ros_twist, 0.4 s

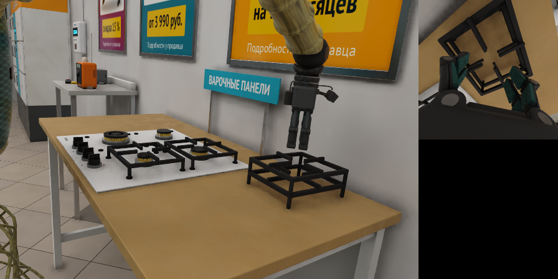R 880 -299 143, 0 1 -100, -66 -75 -1, 82. Base. Camera 283 -965 344, 43 87 -24, 90 -43 7

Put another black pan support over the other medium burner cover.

twist: {linear: {x: 0.009, y: -0.021, z: -0.009}, angular: {x: 0.00, y: -0.01, z: 0.00}}
gripper: {position: 0.082}
cmd_vel: {linear: {x: 0.000, y: 0.000}, angular: {z: 0.000}}
